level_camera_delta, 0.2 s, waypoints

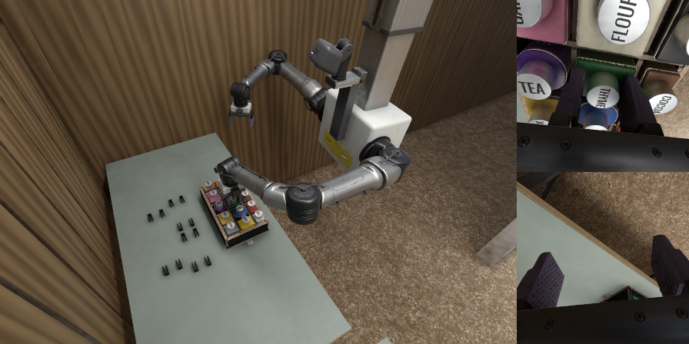R -84 788 1183, 0 100 0, 98 0 -18, 94. L -105 865 730, 0 100 0, 88 0 47, 38. Camera 961, 0 70 72, 100 0 0

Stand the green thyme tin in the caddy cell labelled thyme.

L500475500500500500540
